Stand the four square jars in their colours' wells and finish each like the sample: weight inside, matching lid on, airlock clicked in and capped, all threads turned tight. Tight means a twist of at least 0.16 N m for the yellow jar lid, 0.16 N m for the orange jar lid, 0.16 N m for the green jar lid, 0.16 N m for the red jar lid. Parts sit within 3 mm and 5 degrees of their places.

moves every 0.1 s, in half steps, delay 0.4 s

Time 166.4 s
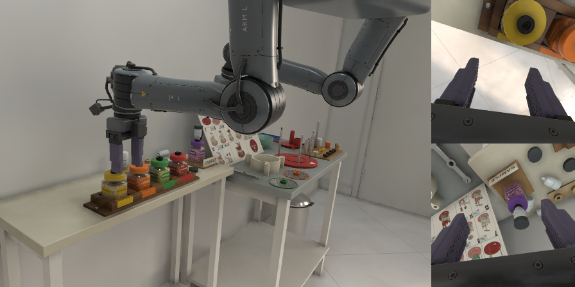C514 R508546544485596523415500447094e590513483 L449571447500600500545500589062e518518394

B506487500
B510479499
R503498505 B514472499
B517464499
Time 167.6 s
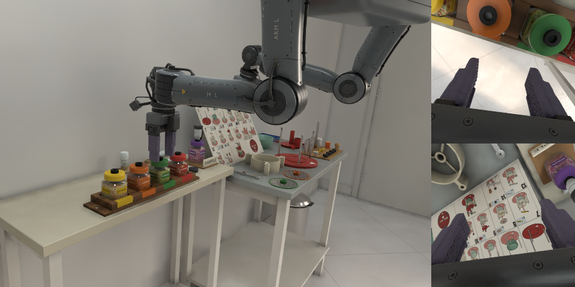C514 R528546575485596523415500447094e608512510 L469571477501600500545500589062e536518422

B527442499
B526444499
B524448498
B522453498
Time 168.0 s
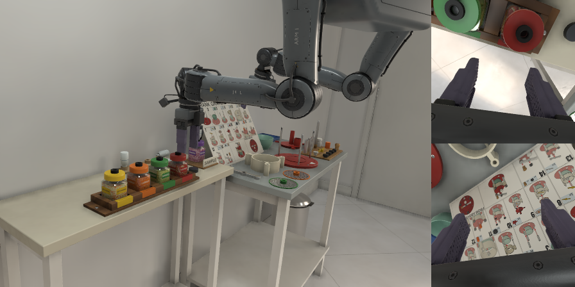C514 R545546600485596524415500448094e624512535 L485571504501600500546500589062e552518447

B520459499
B517465500
B513472499
B509480499
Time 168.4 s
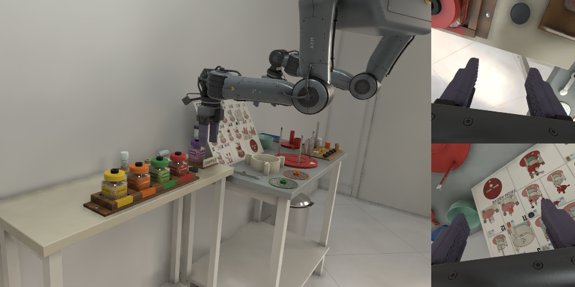C514 R561546623486596524415500448094e640512558 L501571527501600500546500589062e567518471

B506488500
hold
hold
hold
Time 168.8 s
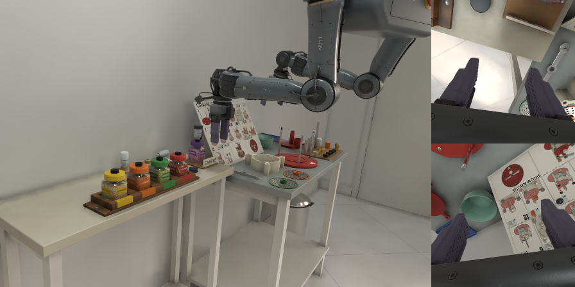C514 R570546637486596524414500448094e650512573 L509571541501600500547500588062e576518486

hold
hold
hold
hold
